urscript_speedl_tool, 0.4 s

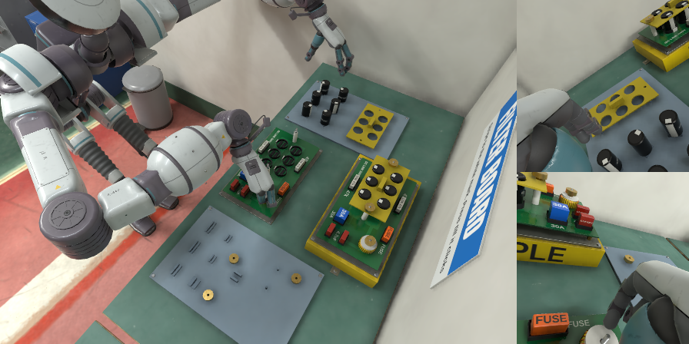R 31 879 543, 13 99 2, 37 -3 -93, 19, tips 25 31 133, 26 84 136, 9 56 79. L 258 758 1038, 0 100 0, -84 0 55, 119, tips 21 14 152, 30 -130 154, 6 -130 154. Base. Camera 1721, 1 81 58, 100 -2 0

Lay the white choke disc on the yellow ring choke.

speedl(in_tool([0.000, 0.000, -0.004, 0.00, 0.00, 0.00]), a=5) # right
rq_move(215) # right
set_thumb([-0.001, -0.019, 0.009]) # right
set_index([-0.003, 0.026, 0.009]) # right
set_middle([0.000, 0.000, 0.000]) # right
speedl(in_tool([0.002, -0.001, -0.001, 0.00, 0.00, 0.00]), a=5) # left
rq_move(0) # left
set_thumb([0.000, 0.000, 0.000]) # left
set_index([0.000, 0.000, 0.000]) # left
set_middle([0.000, 0.000, 0.000]) # left
set_base([0.000, 0.000, 0.000])
